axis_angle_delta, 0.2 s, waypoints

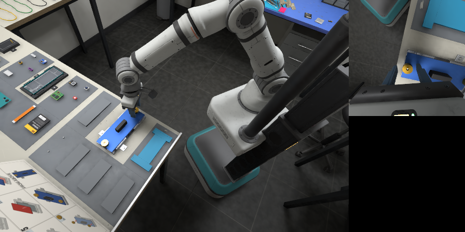R 223 560 39, 0 -1 -100, -76 65 0, 50. Base. Camera -217 654 700, 44 -30 -85, -46 -88 7

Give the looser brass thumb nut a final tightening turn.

position: -0.1 0.0 3.1; rotation: 0.98 -0.19 0.02 0.7
base: 0.0 0.0 0.0
